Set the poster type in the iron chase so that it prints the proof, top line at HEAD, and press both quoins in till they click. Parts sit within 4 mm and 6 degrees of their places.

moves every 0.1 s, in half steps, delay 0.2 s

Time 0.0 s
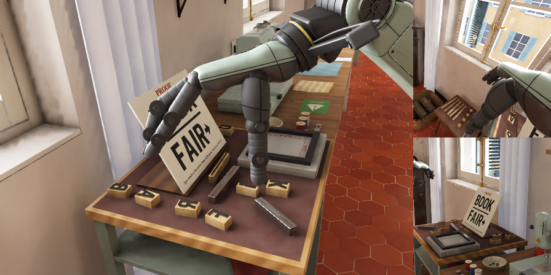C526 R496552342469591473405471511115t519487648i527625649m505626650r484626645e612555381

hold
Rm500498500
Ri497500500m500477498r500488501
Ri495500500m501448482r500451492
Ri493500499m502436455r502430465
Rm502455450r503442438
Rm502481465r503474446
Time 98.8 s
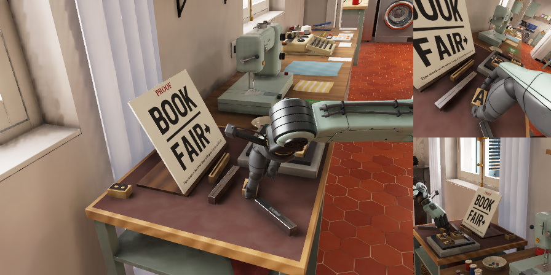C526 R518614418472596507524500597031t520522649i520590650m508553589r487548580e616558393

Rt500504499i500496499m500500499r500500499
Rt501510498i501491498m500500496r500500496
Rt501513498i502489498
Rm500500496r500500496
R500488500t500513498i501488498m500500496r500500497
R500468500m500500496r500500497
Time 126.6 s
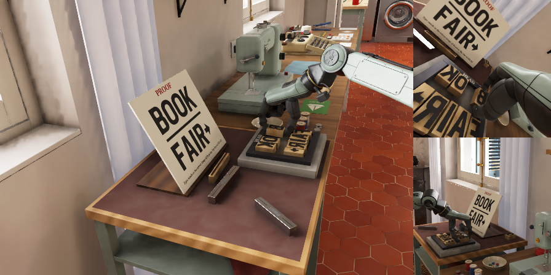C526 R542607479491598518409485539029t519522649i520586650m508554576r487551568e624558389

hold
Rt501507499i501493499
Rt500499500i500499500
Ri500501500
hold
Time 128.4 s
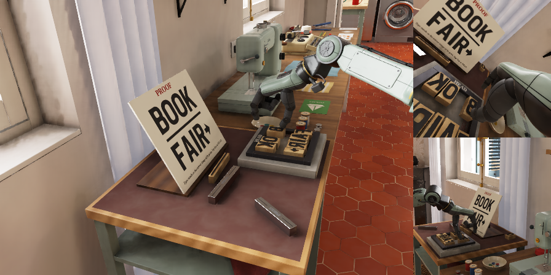C526 R536600483487597519409480537039t520515649i519595650m508552589r487548579e622558393

R421498558509494511500t500501500
R416498553506494508500
R411500547504492505500
R407500538501492502500
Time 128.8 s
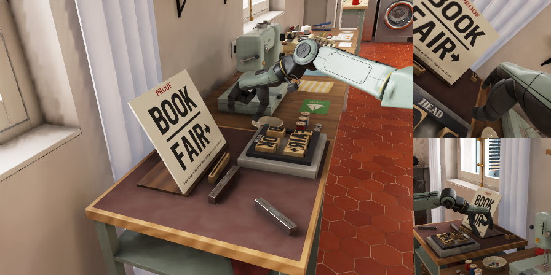C526 R518599496476594524410470531037t519517649i519595650m508552589r487548579e613557406

R403500528497494499500
R409502521493494494500
R423506519486496489500
R434510519480496485500
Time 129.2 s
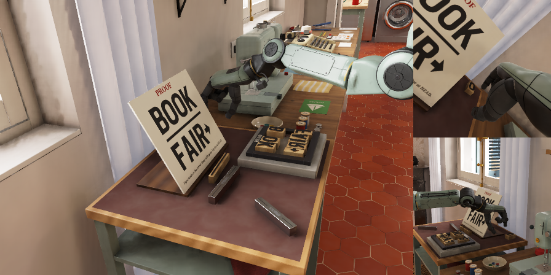C526 R498600503475595521408470527037t519518649i519595650m508552589r487548579e599552420

R441514516482496484500
R453518512485496487500
R460522509487498491500
R472520506493498494500
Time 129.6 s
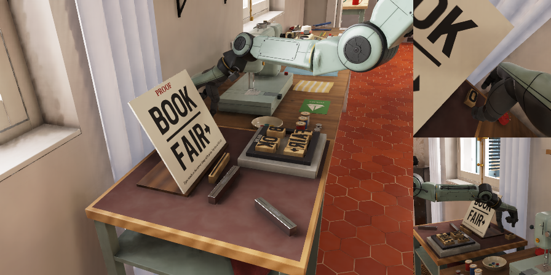C526 R484603507486599508405484527037t519518649i519595650m508552589r487548579e582541435

R486518502497500497500
R496514500
R498504501
R500502500
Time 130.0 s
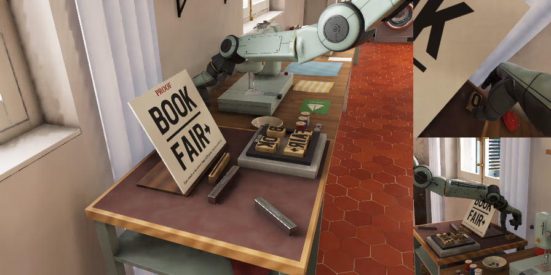C526 R479608507491600502404490527037t519518649i519595650m508552589r487548579e573531443

hold
hold
R500502500
R500508500500498500500
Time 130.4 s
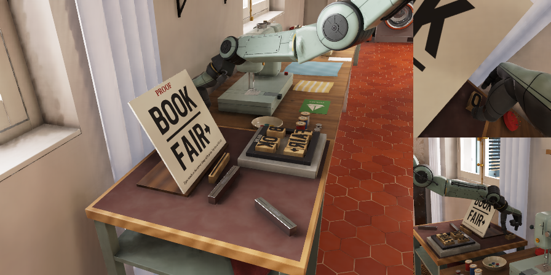C526 R479608507490599502404490527037t519518649i519595650m508552589r487548579e572531444

R502514499501496502500
R501520502
R501522502
R501518502
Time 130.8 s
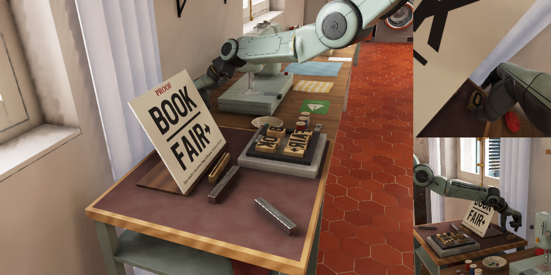C526 R479610507490599502404489525037t519518649i519595650m508552589r487548579e572530444

R502516499
R500510500
R499504498
hold
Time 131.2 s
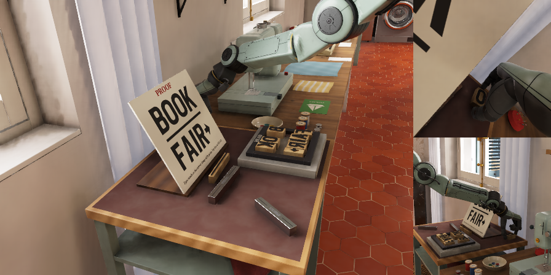C526 R479614508489599502404489525037t519518649i519595650m508552589r487548579e570527446

hold
R500502500t501500500
hold
Rt501501500i500498500
Rt500505500i500495500
hold
Ri500495500
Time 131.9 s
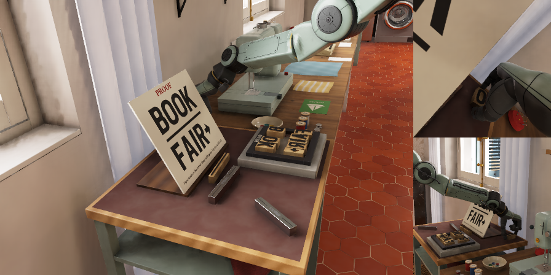C526 R479614508490599502404489525036t519518649i519594650m508552589r487548579e570527447

Rt500504500i500495500
Ri500495500
Rt501500500i500499500
Rt501505499i501495499m500500499r500500499
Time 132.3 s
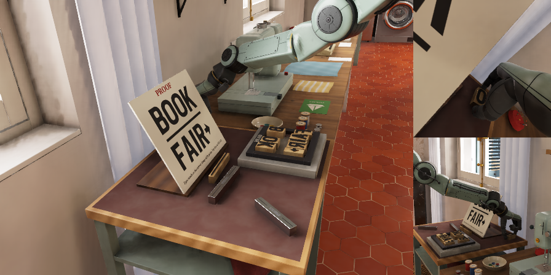C526 R479614507490599502404489525030t519521649i519588650m508552589r487548579e570527447

Rt501510498i501491498m500500496r500500496
Rt501513498i501488498
R500498500m500500496r500500496
R500482500t501513498i502488498m500500496r500500497
R500462500m500500496r500500497
R511458495503500503500m500500496r500501497
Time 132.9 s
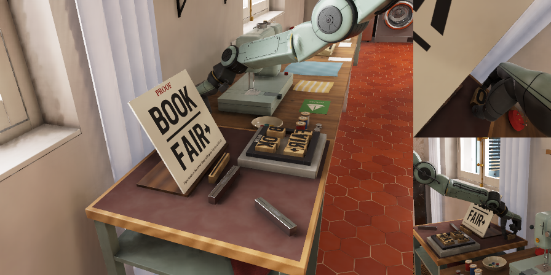C526 R479615507490599502404489525028t519522648i519587650m508552585r487548575e570527446

R522466490507500506500
R527470488507502506500m500500496r500501497
R528470489507502506500
R537478485511502510500m500501497r500501497
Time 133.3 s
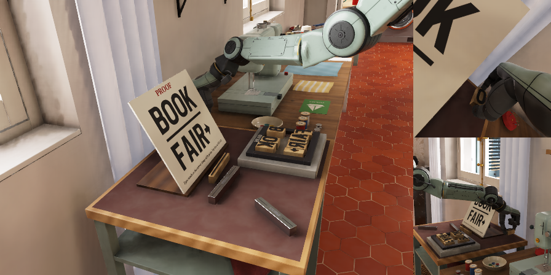C526 R481607507487599505404486525028t519523648i520587650m508553580r487549571e577535440

R548484480517504514500
R555486475518504516500
R565486473517504514500m500501499r500501499
R582494467511506510500
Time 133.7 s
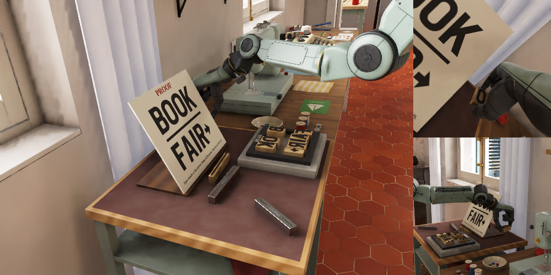C526 R489601504480597515406477525028t519523648i520587650m508553576r487550568e588546429

R592502461504506505500
R592504456500506500500
R586502448497506497500
R580502440493506494500
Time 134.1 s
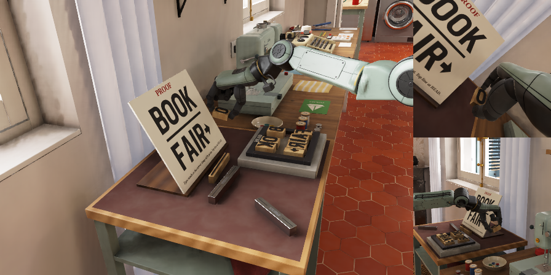C526 R506599497473593524410467527029t519523648i520587650m508554575r486551567e605555413

R575502433487506491500
R572502432475506483500
R564502438471504480500
R552502450477504484500
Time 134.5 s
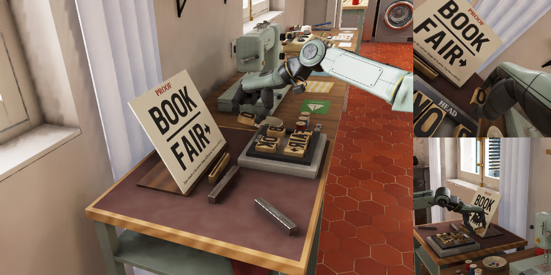C526 R525599484477595521410472533029t519523648i520587650m508554575r486551567e618558398

R538506463486502489500
R523510479492500493500
R510510489
R503508497
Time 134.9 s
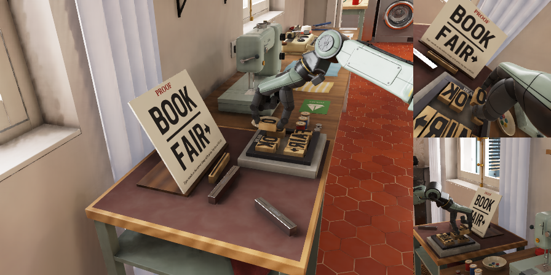C526 R537599473489599506409487539029t519523648i520587650m508554575r486551567e622558392

hold
hold
hold
hold
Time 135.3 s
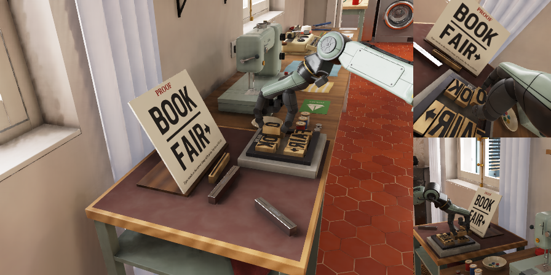C526 R539601471490599504408489539029t519523648i520587650m508554575r486551567e623558392

R504500498502502504500
R506500499503504507500
R506506499503502507500
R504512498502500505500
R500516500
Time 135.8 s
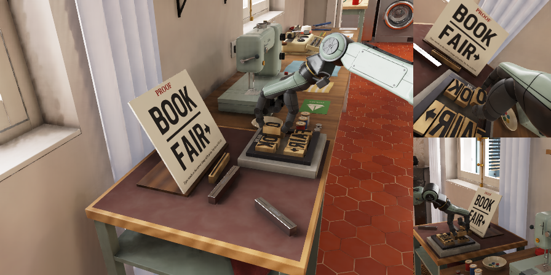C526 R539601471488599506409486540029t519523648i520587650m508554575r486551567e624558390

R500518500
R500516500
R500514500
R500512500
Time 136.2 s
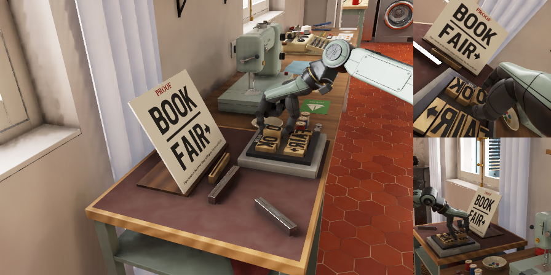C526 R539604471485599507410484540029t519523648i520587650m508554575r486551567e625558388

R500510500
R500508500
R500506500
hold
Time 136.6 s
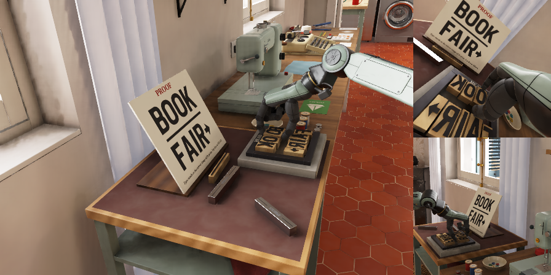C526 R539607471485599507410484540029t519523648i520587650m508554575r486551567e625558388

hold
Rt501507499i501494499
Rt500499500i500499500
Ri500501500
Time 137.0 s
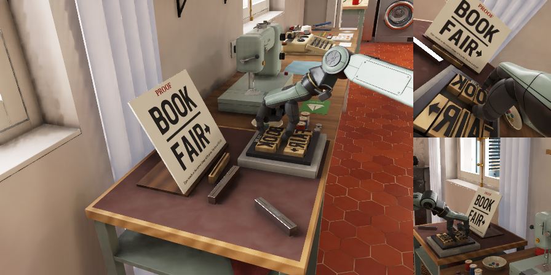C526 R539608471485599507410484540029t519522648i520587650m508554575r486551567e625558388

R500502500
Rt500500499i500501500
Rt500499500i500502500
Rt500497500i500504500
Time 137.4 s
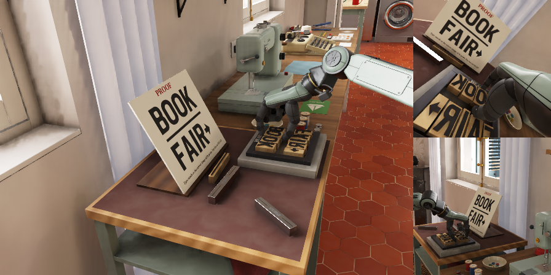C526 R539608471485599507410484540031t519520648i520588650m508554575r486551567e625558388

Rt500497500i500505500
Rt500497500
Ri500501500
R500494500t500497500i500499500
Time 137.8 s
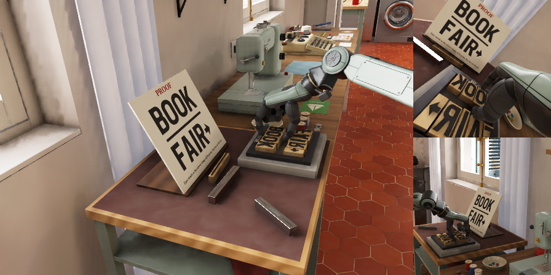C526 R539608471485599507410484540035t519519648i520592650m508554575r486551567e625558388

R500480500
R500470500t500500501i500501500m500499503r500499503
R500468500t500502500m500499507r500497507
R500476500t500502500r500498509
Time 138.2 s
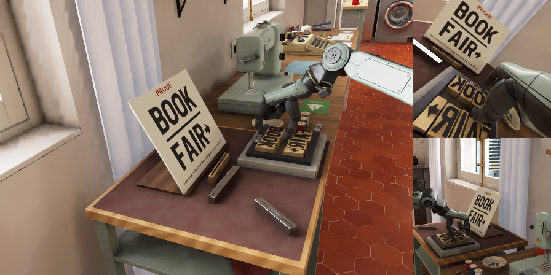C526 R539605471485599507410484540038t519516648i520592650m508554576r486551567e625558388

Rm500500507r500498507
R500498500m499500507r500500505
Rm499499506r500500503
Rr500500502
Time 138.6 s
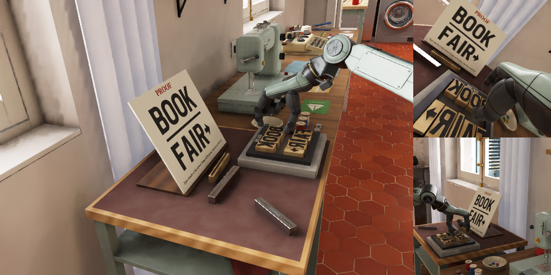C526 R539601471485599507410484540036t519518648i520593650m508553584r487548577e624558388

Rt500499501i499502501
Rt500493502i499510502
Rt500482501i500517501
Rt500475499i500524498m500500501
Rt501477498i501521497
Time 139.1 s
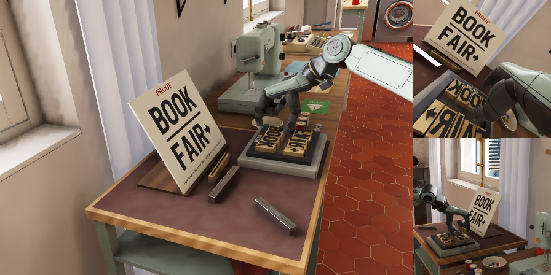C526 R539601471485599507410484540040t519516649i519597651m507552589r487548579e624558389

Rt500486498
Rt500494499
hold
hold
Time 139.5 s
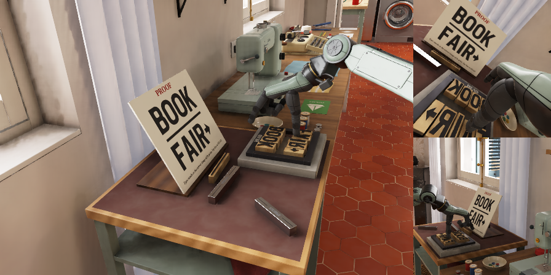C526 R539601471485599507410484540081t520488648i520624649m507552590r487548579e624558389

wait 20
R498482496498500501500t500508501i499492501
R495462489t500511501i499488501
R490444483496500500500t500513501i500487501
R485438472493498499500t500511500i500490500
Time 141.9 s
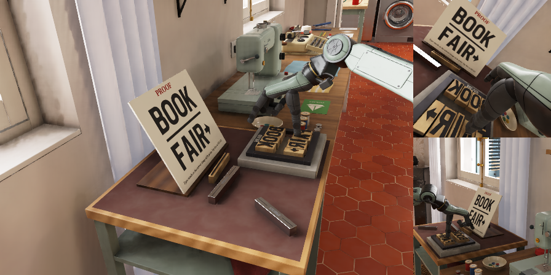C526 R539599471485599506410484540079t519489648i520622649m507552590r487548579e624558389

R470450452491496500500t500511500i500490500
R452470438489496500500t500510499i500490496
R434486442492498501500t500510494i500489490
R420496450497498503500t501511486i502490485
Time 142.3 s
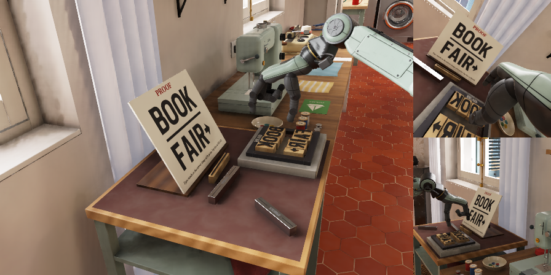C526 R536588464485599502409486539055t519505649i519606650m507552590r487548579e624558390

R417502456504498509500t502510483i503491485
R416508461508498512500i502492491
R423528467499496507500t501505493i501491496
R433552473487496501500t501507497i501490499
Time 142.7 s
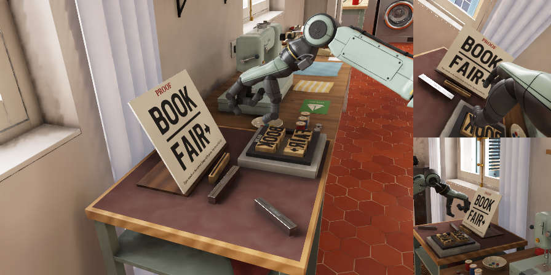C526 R519586452483599500409484538033t521520636i521591634m507552590r487548579e623558392

R444570483480496496500t501510499i501495500
R454578490477496493500t500508499i500495500
R465570491480496494500t500506499i500497500
R477556493485498496500t500501500
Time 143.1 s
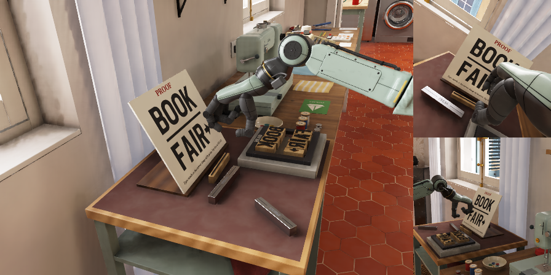C526 R504596445483598493408487537019t522528629i523580630m507552590r487548579e615558397

R488538497t500501500
R496522500498500501500t500502500
R499510498t500500499i500498500
R500504500t500502499i501495499m500500498r500500498
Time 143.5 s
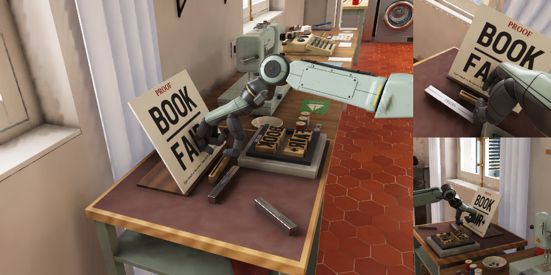C526 R499609443487597481407495536013t522533629i523578630m507552590r487548579e609557401

Rt500500501i500499500m500501500r500500501
Rt500503500i500498499m500500499r500501500
Rt500501500i500502500m500500501r500500501
hold
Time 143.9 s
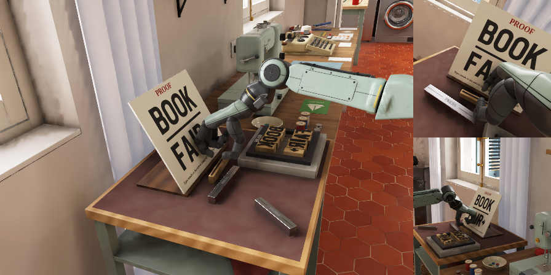C526 R499610443487597481407495536010t522535629i524575630m508552589r487548579e609557401

hold
R498508501
R496516502
R498522501
R500524500
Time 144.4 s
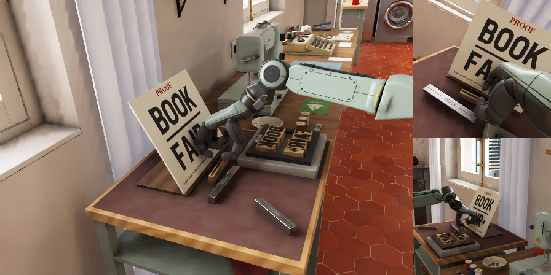C526 R498611443487597481407494536009t522536628i524577630m508552589r487548579e609557401

R500522500
R500516500499500498500i499500501
R498510501
R498508501
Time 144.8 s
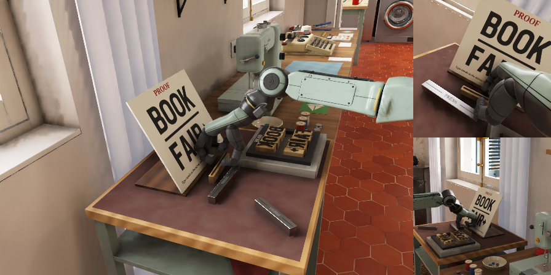C526 R498616443487597481407494536009t522536628i524577630m508552589r487548579e608557402

hold
Rt500500501i500501500
hold
Ri500501499
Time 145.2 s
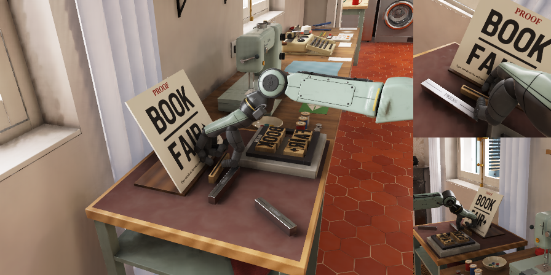C526 R498617443487597481407495536010t523536628i523577631m508552589r487548579e608557402

Rt499501500i500498499
Rt500504500i501495500
hold
Ri501495500
Rt500502500i500495500
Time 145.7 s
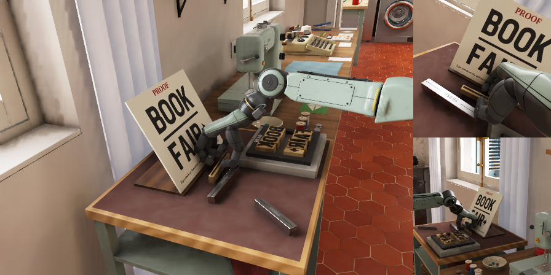C526 R498617443487597481407495536006t522538629i524574631m508552589r487548579e608557402

Ri500495500
Rt499503500i500495500
Rt500504500i501495500
Rt500501499i500499499
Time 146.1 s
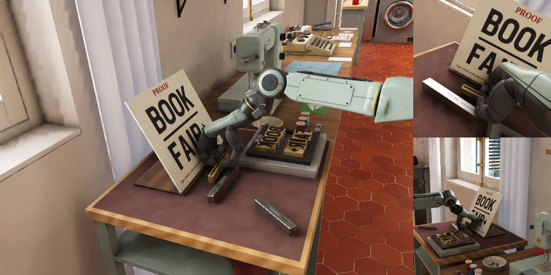C526 R498617443488597481407495536001t523540629i524568631m508552589r487548579e607557402

Rt500504498i500496498m500500498r500500499
R500502500m500500497r500500497
R502488499t500505498i501495498m500500496r500500496
R502470499i501495497m500500496
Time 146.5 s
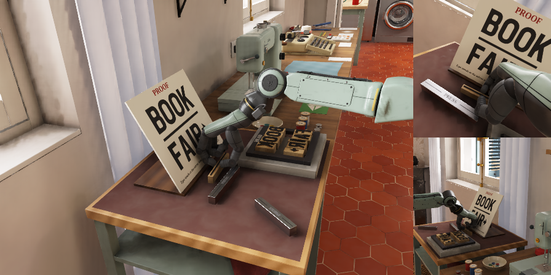C526 R498617443487597481407495536001t522540629i524568631m508552588r487548579e608557402

R500450500t501507497i501494497m500500496r500500497
R500440500t501506498i501495497m500500496r500500497
R499448498t501505498i501496498m500500496r500500497
R497462499t501506498i501495498m500500496r500501497
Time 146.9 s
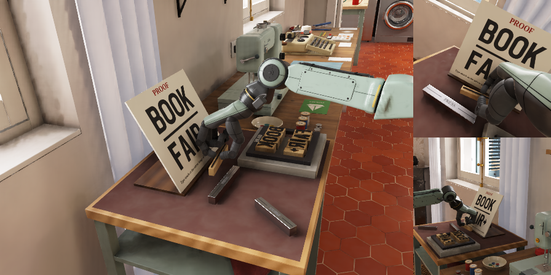C526 R498609443487597481407495536001t522540629i524567631m508552583r487548574e608557402

R498480501t501505498r500501497
Rm500501498r500501498
Rr500502499
Rm500501500
